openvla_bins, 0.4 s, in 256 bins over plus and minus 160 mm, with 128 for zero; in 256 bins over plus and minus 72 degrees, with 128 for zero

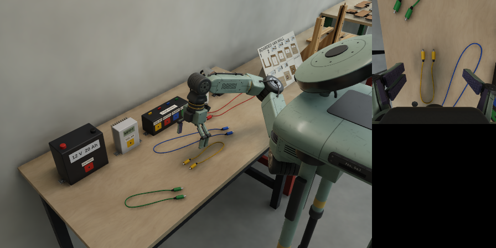R 19 64 1336, -12 87 47, -72 -40 56, 120. Base. Camera 1767, -1 -81 -59

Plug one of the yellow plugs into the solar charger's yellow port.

127 133 130 131 128 129 170 128 128 128
